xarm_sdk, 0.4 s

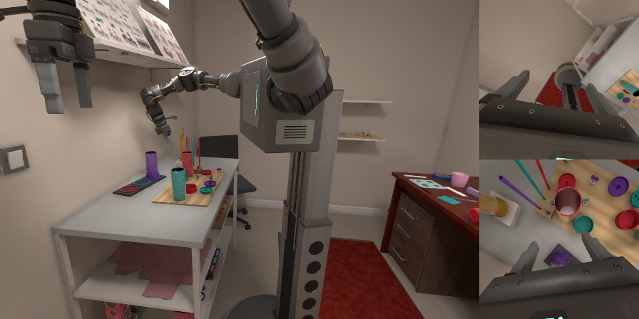R 451 -604 1066, -34 -13 -93, -36 93 0, 84. L 548 320 1348, 0 0 -100, 0 -100 0, 110. Base. Camera 347 811 1380, -20 -94 -28, -98 21 2
right.set_servo_cartesian([451.0, -604.2, 1066.2, -179.9, -21.3, -159.0])
right.set_gripper_position(650)
left.set_servo_cartesian([547.9, 320.1, 1347.8, 180.0, 0.2, 0.0])
left.set_gripper_position(850)
base.move(0.0, 0.0, 0.0)

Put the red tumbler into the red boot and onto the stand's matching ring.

right.set_servo_cartesian([374.0, -602.6, 1051.7, -180.0, -21.1, -193.7])
left.set_servo_cartesian([547.7, 320.2, 1348.1, 180.0, 0.2, 0.0])
